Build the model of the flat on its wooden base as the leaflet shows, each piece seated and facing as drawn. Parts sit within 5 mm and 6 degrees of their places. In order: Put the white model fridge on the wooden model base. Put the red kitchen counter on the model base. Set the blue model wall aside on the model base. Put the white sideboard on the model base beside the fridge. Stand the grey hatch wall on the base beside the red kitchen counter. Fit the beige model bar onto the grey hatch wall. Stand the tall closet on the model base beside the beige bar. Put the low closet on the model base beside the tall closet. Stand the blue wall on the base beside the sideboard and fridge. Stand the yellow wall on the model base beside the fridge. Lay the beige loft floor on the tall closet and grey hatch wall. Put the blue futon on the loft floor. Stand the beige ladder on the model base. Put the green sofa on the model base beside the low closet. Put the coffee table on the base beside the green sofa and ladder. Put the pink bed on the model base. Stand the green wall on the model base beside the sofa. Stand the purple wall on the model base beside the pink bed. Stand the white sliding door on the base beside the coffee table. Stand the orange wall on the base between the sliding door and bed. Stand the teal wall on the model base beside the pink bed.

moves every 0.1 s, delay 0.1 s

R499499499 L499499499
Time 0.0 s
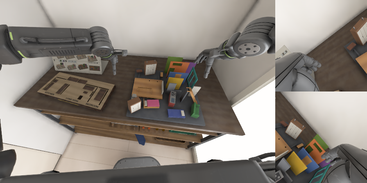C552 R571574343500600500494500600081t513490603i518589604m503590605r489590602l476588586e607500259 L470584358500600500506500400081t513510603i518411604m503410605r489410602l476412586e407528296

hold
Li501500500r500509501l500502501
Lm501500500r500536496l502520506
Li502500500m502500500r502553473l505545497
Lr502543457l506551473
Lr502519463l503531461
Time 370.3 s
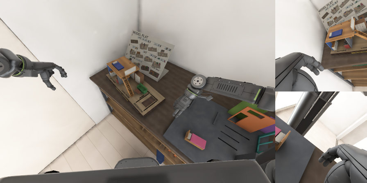C552 R562635318499600501427500431060t512503605i520576605m505576605r492534555l482532550e616561281 L417577325500600500489500401060t513497605i520425605m505425605r492467556l482467550e370546241

R524501481499482500500e504489496
R516501487499488499500
hold
R504500496
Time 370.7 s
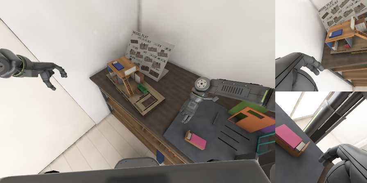C552 R569635312499600500443500418060t512503605i520576605m505576605r492534555l482532550e618558279 L416577325500600500489500401060t513497605i520425605m505425605r492467556l482467550e370546241

R502500498500499500500
hold
hold
hold
hold
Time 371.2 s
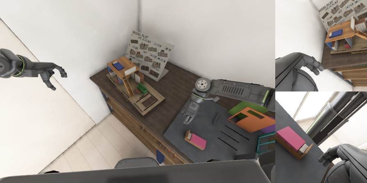C552 R570636311500600500445500417060t512503605i520576605m505576605r492534555l482532550e618558279 L417577325500600500489500401060t513497605i520425605m505425605r492467556l482467550e370546241

hold
R499500499
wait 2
B496499500
B484495500
B469491500
B456488501
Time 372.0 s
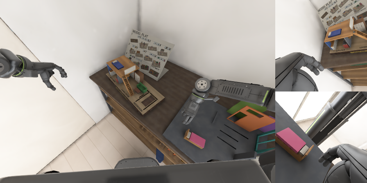C552 R571636310500600499445499417060t512503605i520576605m505576605r492534555l482532550e618557278 L417578324500600499489499401060t513497605i520425605m505425605r492467556l482467550e371546240

B451487501
B454487501
B465490500
B480494500
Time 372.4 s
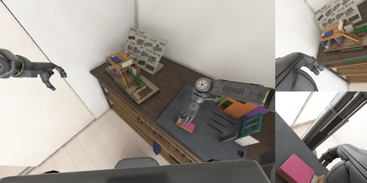C552 R570635312499600500445500417060t512503605i520576605m505576605r492534555l482532550e617558283 L416576326499600501489501401060t513497605i520425605m505425605r492467556l482467550e369547245

hold
hold
hold
hold
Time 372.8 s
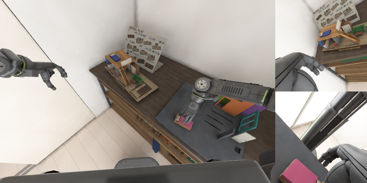C552 R570636311500600499445499417060t512503605i520576605m505576605r492534555l482532550e618558279 L417577325500600500489500401060t513497605i520425605m505425605r492467556l482467550e371546241

hold
hold
hold
hold
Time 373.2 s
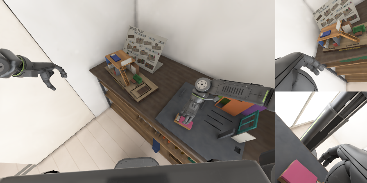C552 R570636311499600500445500417060t512503605i520576605m505576605r492534555l482532550e618558280 L416577325499600500489500401060t513497605i520425605m505425605r492467556l482467550e370546242

hold
hold
hold
R501507496
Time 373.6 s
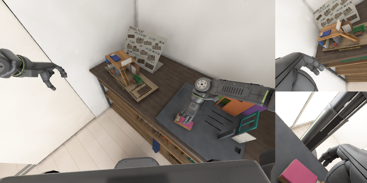C552 R570636311500600500445499417060t512503605i520576605m505576605r492534555l482532550e618558279 L417577325500600500489500401060t513497605i520425605m505425605r492467556l482467550e370546241

R501514495
R501515495
hold
hold
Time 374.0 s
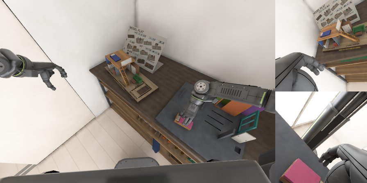C552 R570639310500600500445499417060t512503605i520576605m505576605r492534555l482532550e618559279 L416577325500600500489500401060t513497605i520425605m505425605r492467556l482467550e370546241

hold
hold
R500509499
R500519499
R500527499
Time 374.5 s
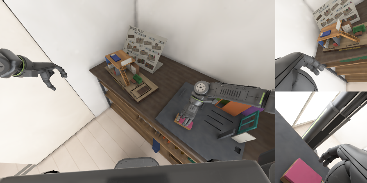C552 R570640310500600500445500417060t512503605i520576605m505576605r492534555l482532550e618559279 L417577325500600500489500401060t513497605i520425605m505425605r492467556l482467550e370546241

R500527499
R500520499
hold
hold
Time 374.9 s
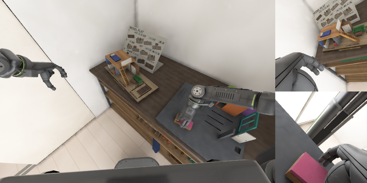C552 R570648310500600499445499417060t512503605i520576605m505576605r492534555l482532550e615563282 L417577325499600500489500401060t513497605i520425605m505425605r492467556l482467550e370546241

R500501499t500503500i500497500m500497500
Rt500505500i500495500m500495500
Ri500495500m500495500
Rt500504500i500495500m500495500
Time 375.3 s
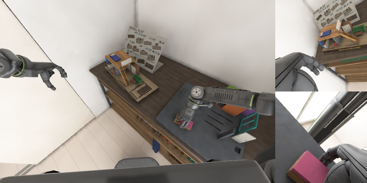C552 R570649310500600500445500417055t512505605i520573605m505573605r492534555l482532550e615563282 L417577325500600500489500401060t513497605i520425605m505425605r492467556l482467550e370546241

Rt500504500i500495500m500495500
Rt500504500i500495500m500495500
Rt500504500i500495500m500495500
Rt500503500i500499500m500499500
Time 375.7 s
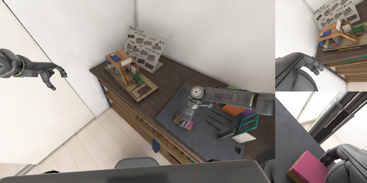C552 R570649310500600500445500417045t512509605i520567605m505567605r492534555l482532550e615563282 L417577325500600500489500401060t513497605i520425605m505425605r492467556l482467550e370546241

Rt501511499i500497500m500497499r500500499l500501499
Rt501518497i499493499m500494498r500500497l500500498
Rt501519497i499492499m500492498
Rt501519497i499489499m500490498l500500498
Rm500489498r500500498l501500498
Rr500500498
Rr500500498l500500498
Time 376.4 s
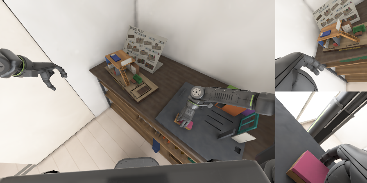C552 R570649310500600500445499417043t512511604i520566606m506566605r492533552l483533547e615563282 L417577325500600500489500401060t513497605i520425605m505425605r492467556l482467550e370546241

hold
Rm499490498r500500498l500500498
R500498499
R500491499
R499483500r499501499l500501499
R494475504500504500500
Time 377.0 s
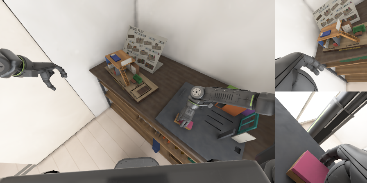C552 R570649310500600500445499417043t512511604i520566606m505566605r492533549l482533544e615563282 L416577325500600500489500401060t513497605i520425605m505425605r492467556l482467550e370546241

R487472508500509500500
R478478514500515501500e498492505
R472486518500520501500r500501499l500501499
R467493522500523502500
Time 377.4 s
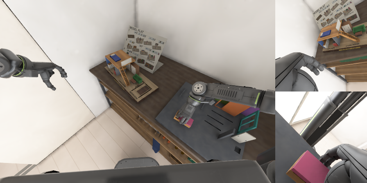C552 R567641312500600500439500421043t512511604i520566606m505566605r491534548l482534543e616561281 L416577325499600500489500401060t513497605i520425605m505425605r492467556l482467550e370546241

R465496523500524502500
R464496523500525502500
R464496523500525502500
R464497523500526502500
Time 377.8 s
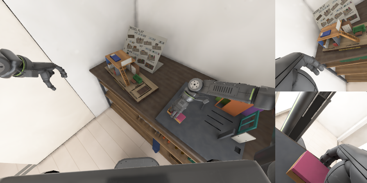C552 R557640319498600500421498438043t512511604i520566606m505566605r492535547l482535543e614561285 L417577325499600500489500401060t513497605i520425605m505425605r492467556l482467550e370546241

R464497523501526502500e489501514
R464497524501526502500
R464497524501525502500
R464497524501525502500
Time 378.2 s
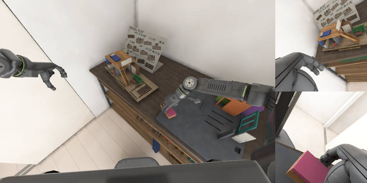C552 R546639326497600500408497462043t512511604i520566606m505566605r492535547l482535543e611562289 L417577325499600500489500401060t513497605i520425605m505425605r492467556l482467550e370546241

R464497523501525502500
R464497523501525502500
R464497523501526502500
R464497523501526502500e480493520
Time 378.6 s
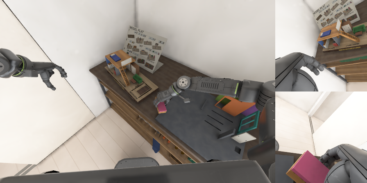C552 R535638334496600502401496487043t512511604i520566606m505566605r492535547l482535543e607562293 L417577325499600500489500401060t513497605i520425605m505425605r492467556l482467550e371546241

R463497523502525502500e476489523
R464497523502525502500e473481525
R464497524502525501500e466477528
R464497524502526501500e461472529
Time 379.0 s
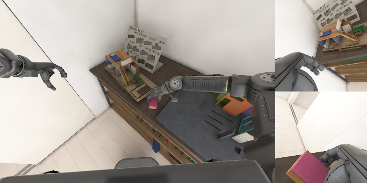C552 R523638341495600503401495514043t512511604i520566606m505566605r492535547l482535543e600559300 L417577325499600500489500401060t513497605i520425605m505425605r492467556l482467550e371546241

R464496523502525502500e463483524 Le500500502
R464496521502524502500e472505516
R465496521502523502500e480521509
R471501519502520502500
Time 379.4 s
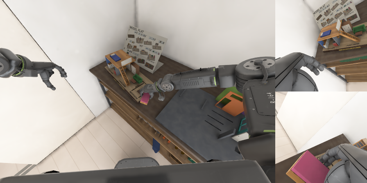C552 R512637349496600505408494540043t512511604i520566606m505566605r492535547l482535543e590553307 L417577325500600500489500401060t513497605i520425605m505425605r492467556l482467550e371546241

R478505516502517502500
R487506510
hold
hold
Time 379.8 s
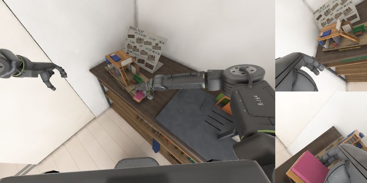C552 R504638354496600507418493556043t512511604i520566606m505566605r492535547l482535543e585561309 L417577325500600500489500401060t513497605i520425605m505425605r492467556l482467550e371547241

hold
hold
hold
B502503496
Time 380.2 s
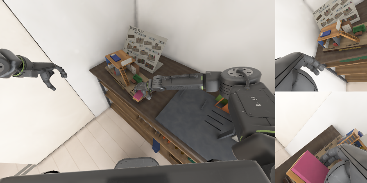C552 R504639355496600508419492558043t512511604i520566606m505566605r492535547l482535543e585563309 L417577325500600500489500401060t513497605i520425605m505425605r492467556l482467550e371547241

B509512484
B519525467
B528536452
B533542443
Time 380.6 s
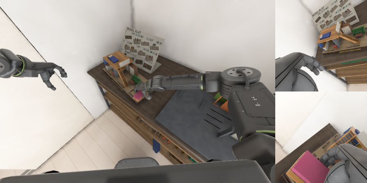C552 R503638356495600508419491558043t512511604i520566606m505566605r492535547l482535543e582563310 L416576326499600500489500401060t513497605i520425605m505425605r492467556l482467550e369547243

B535543441
B533540445
B526533455
B517522470
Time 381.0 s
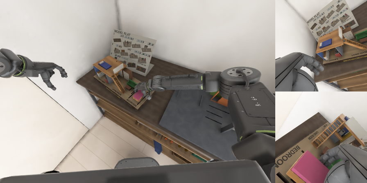C552 R504639355496600508419492558043t512511604i520566606m505566605r492535547l482535543e586563308 L417578325500600500489500401060t513497605i520425605m505425605r492467556l482467550e372546241

hold
hold
hold
Rt500519497r500501499
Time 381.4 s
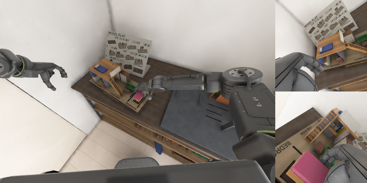C552 R504639354495600508419492558043t512511604i520566606m505566605r492535547l482535543e586563307 L417577324500600500489500401060t513497605i520425605m505425605r492467556l482467550e371546240

hold
hold
hold
hold
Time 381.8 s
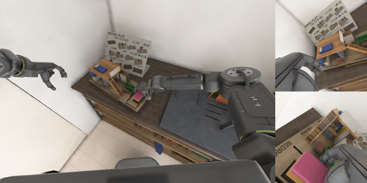C552 R504639355496600508419492558043t512511604i520566606m505566605r492536547l482535542e585563308 L417577325500600500489500401060t513497605i520425605m505425605r492467556l482467550e371546241

hold
hold
hold
R500501500
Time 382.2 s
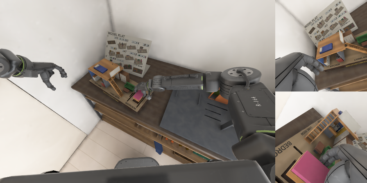C552 R504639355495600508419492558043t512511604i520566606m505566605r492536547l482535542e585563309 L417577325500600500489500401060t513497605i520425605m505425605r492467556l482467550e371547241

R498507501501500501500
R497513502502499502500
R497513501
hold
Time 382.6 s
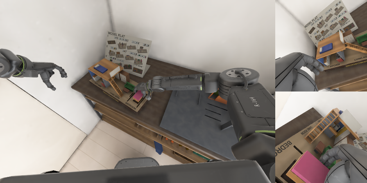C552 R503640355495600508419491557043t512511604i520566606m505566605r492536547l482535542e584564309 L417577325500600500489500401060t513497605i520425605m505425605r492467556l482467550e371547241

hold
hold
hold
R500501499500501500500
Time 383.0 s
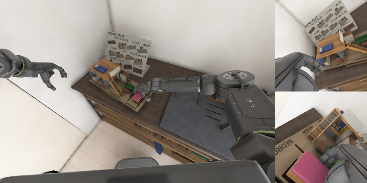C552 R502643355494599509418489557043t512511604i520566606m505566605r492536547l482535542e583566308 L417577325500600500489500401060t513497605i520425605m505425605r492467556l482467550e371547241

R500503499500502501500
R500505499
R501506499
R501506499t502519497i499490498
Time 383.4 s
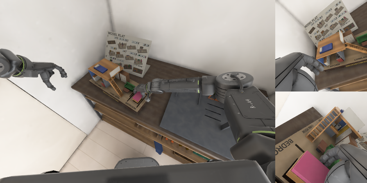C552 R502644355493599509419489558043t512511604i520566606m505566605r492536547l482535542e583568308 L417577325500600500489500401060t513497605i520425605m505425605r492467556l482467550e371547241

R501505499
R501504497
R501503495499500499500
R500505497495500497500
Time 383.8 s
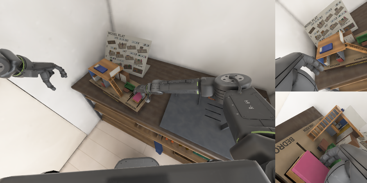C552 R502646355493599509419489558043t512511604i519566605m505566605r492536547l482535542e583569308 L417577325500600500489500401060t513497605i520425605m505425605r492467556l482467550e371547241

R500506500493500496500
R499505501493500496500
hold
hold
